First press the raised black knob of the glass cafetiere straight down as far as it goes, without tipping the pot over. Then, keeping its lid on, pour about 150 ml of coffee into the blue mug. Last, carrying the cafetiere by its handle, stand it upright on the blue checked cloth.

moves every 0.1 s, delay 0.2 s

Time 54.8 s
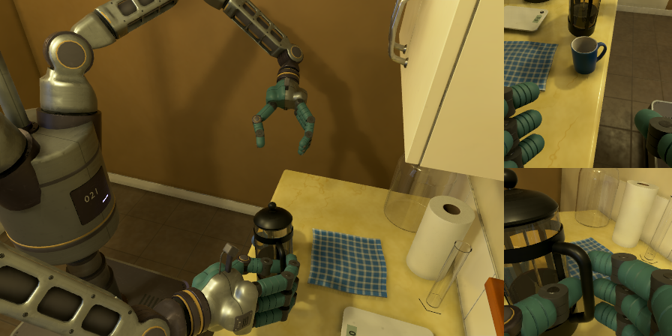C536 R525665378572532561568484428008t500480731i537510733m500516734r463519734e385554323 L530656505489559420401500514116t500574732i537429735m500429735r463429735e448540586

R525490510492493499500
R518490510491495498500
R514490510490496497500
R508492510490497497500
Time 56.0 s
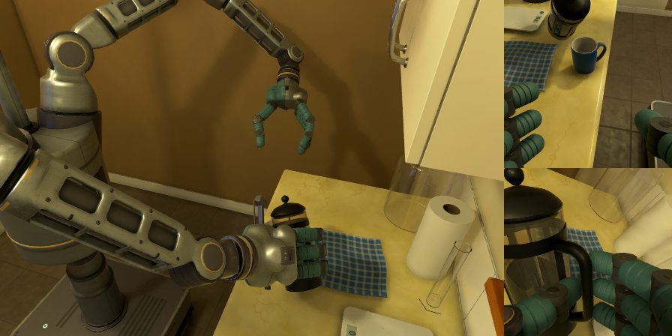C536 R540661392567552553574448458008t500480732i537510734m500516734r463517734e398541337 L530656505489559420401499514116t500574732i537429735m500429735r463429735e448541586

R493493510490500496500
R493491511490499495500
R493491511490499495500
R494490509491499495500
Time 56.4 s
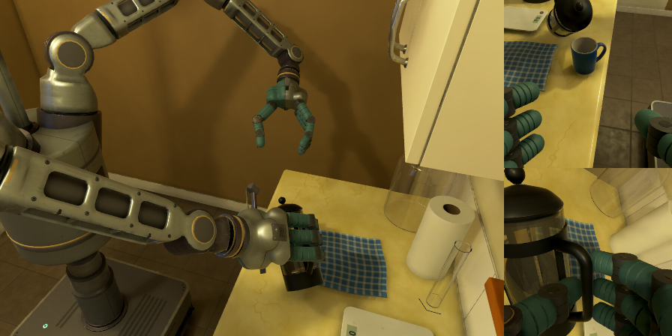C536 R538659396571557543570437468008t500480732i537511734m500516734r463517734e392542331 L530656505488559420401499514116t500574732i537429735m500429735r463429735e448541586

R495489509493499495500
R496491507495499496500
R496493504498499497500
hold
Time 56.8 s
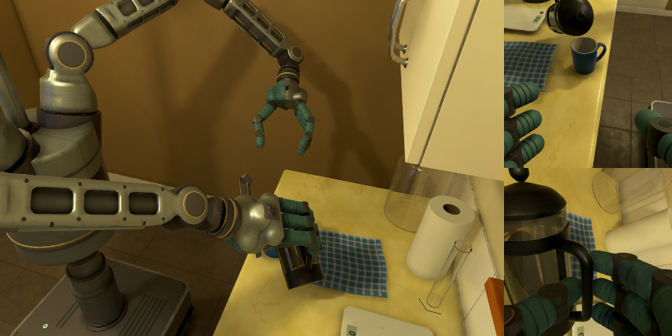C536 R537657399574558534567429478008t500480732i537511734m500516734r463516734e384556322 L530656505489559420401499514116t500574732i537429735m500429735r463429735e448541586

R497497500
hold
R498496500
hold
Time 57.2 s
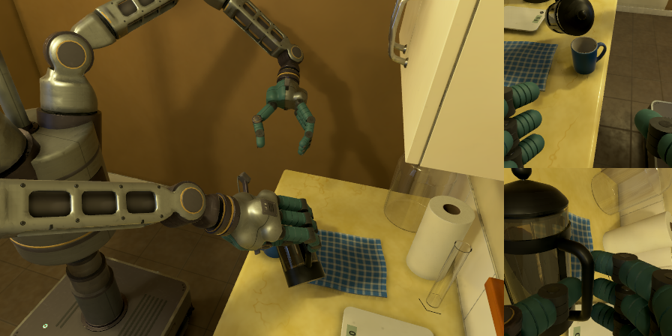C536 R536656399575557534565427479008t500480732i537511734m500516734r463515734e383560320 L530656505489559420401500514116t500574732i537429735m500429735r463429735e448541586

R498496500500500500500
hold
hold
R497496499500500500500
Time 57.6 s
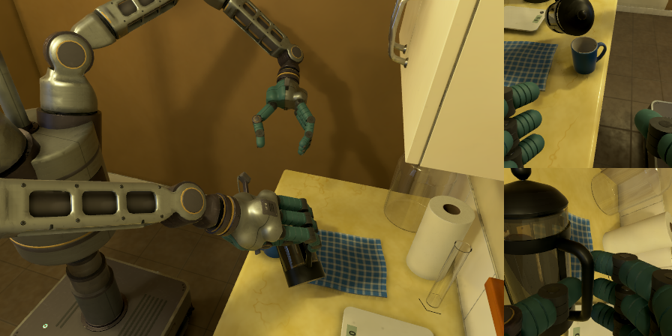C536 R537656400575557534565427480008t500480732i537511734m500516734r463515734e383559320 L530656505489559420401500514116t500574732i537429735m500429735r463429735e448541586

hold
hold
hold
R498497500
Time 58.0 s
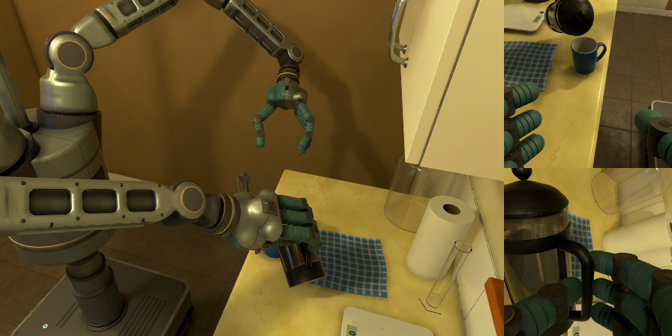C536 R536656399574558534565427480008t500480732i537511734m500516734r463515734e383559320 L530656505489559420401500514116t500574732i537429735m500429735r463429735e448541586

Rt500518492i500497499m500491496r500490496
hold
R497496499500500500500
hold
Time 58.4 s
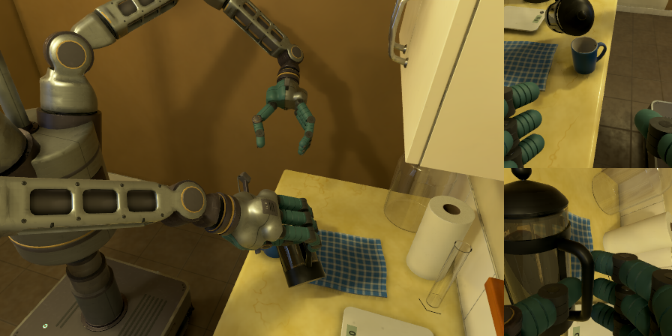C536 R537656400574558534565427480008t500480732i537511734m500516734r463515734e383559320 L530656505489559420401500514116t500574732i537429735m500429735r463429735e448541586

hold
R498497500
R498497500
hold
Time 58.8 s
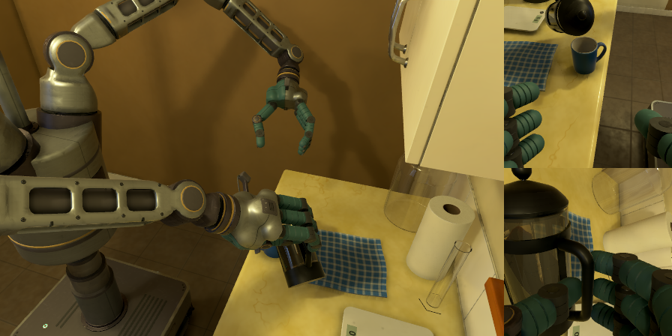C536 R536656399574558533566427480008t500480732i537511734m500516734r463515734e383558320 L530656505489559420401500514116t500574732i537429735m500429735r463429735e448541586

hold
hold
hold
hold
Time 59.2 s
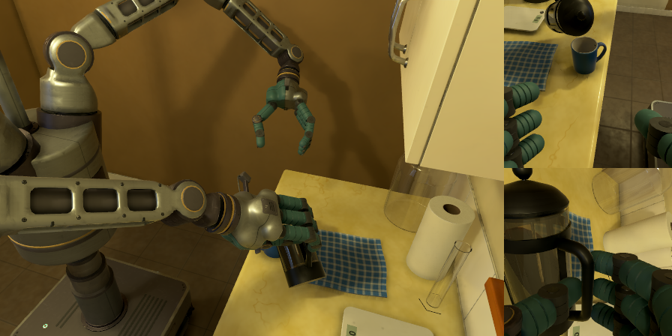C536 R536656400574558534566427480008t500480732i537511734m500516734r463515734e383559320 L530656505489559420401500514116t500574732i537429735m500429735r463429735e448541586

hold
hold
hold
hold
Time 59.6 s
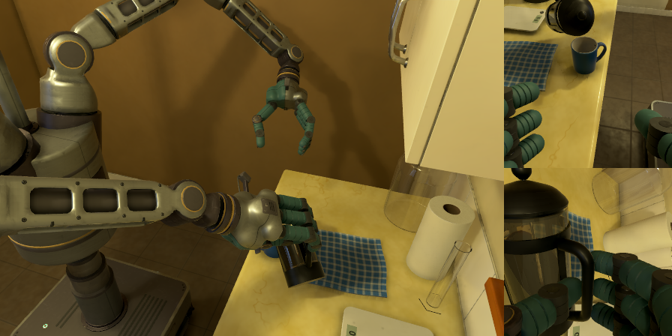C536 R536656400574558534566427480008t500480732i537511734m500516734r463515734e383559320 L530656505489559420401500514116t500574732i537429735m500429735r463429735e448541586

hold
hold
hold
hold
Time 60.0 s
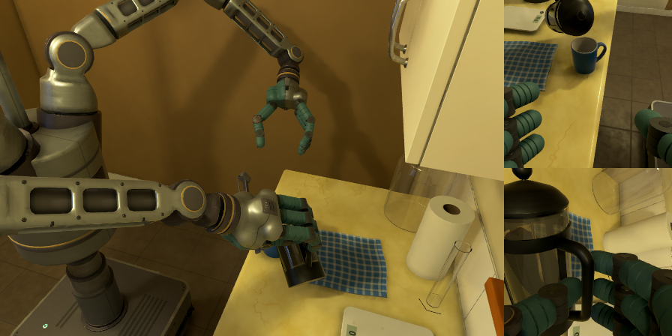C536 R536656400574558534566427480008t500480732i537511734m500516734r463515734e383559320 L530656505489559420401500514116t500574732i537429735m500429735r463429735e448541586

hold
hold
hold
hold
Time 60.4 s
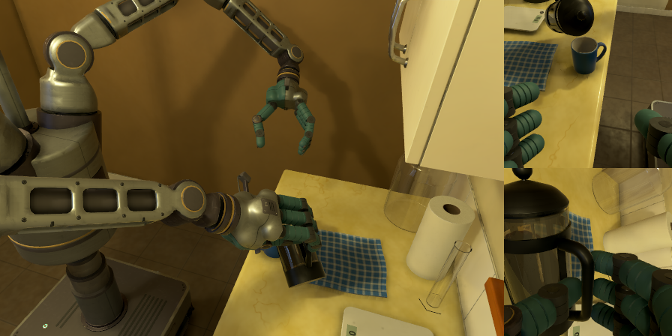C536 R536656400574558534566427480008t500480732i537511734m500516734r463515734e383559320 L530656505489559420401500514116t500574732i537429735m500429735r463429735e448541586

hold
hold
hold
hold
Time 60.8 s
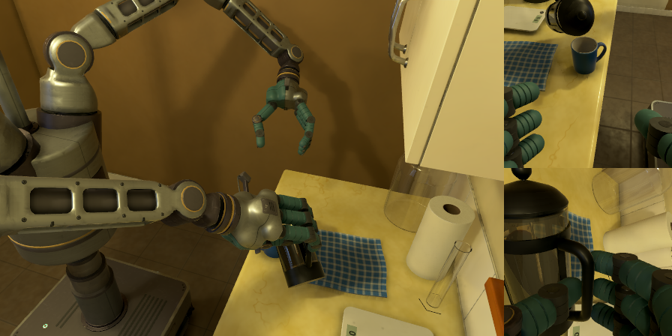C536 R536656400574558534566427480008t500480732i537511734m500516734r463515734e383559320 L530656505489559420401500514116t500574732i537429735m500429735r463429735e448541586

hold
hold
hold
hold
